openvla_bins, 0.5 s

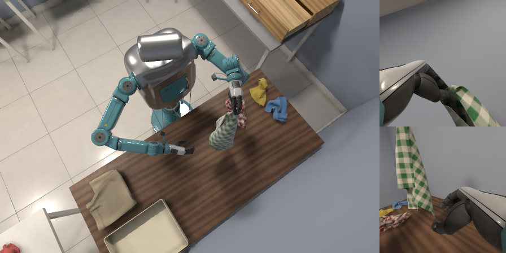R -5 107 1252, 59 -29 75, 76 51 -40, 43, tips 15 19 124, 21 76 125, 4 77 125. L 204 -65 925, 10 91 40, -8 -39 92, 0, tips 14 -34 125, 17 -47 124, 5 -48 126. Base. Camera 1487, 0 -29 -96

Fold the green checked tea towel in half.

132 121 113 163 133 110 119 128 128 128 128 128 128 128 128 128 116 125 129 127 144 178 0 128 128 128 128 128 128 128 128 128 128 128 128
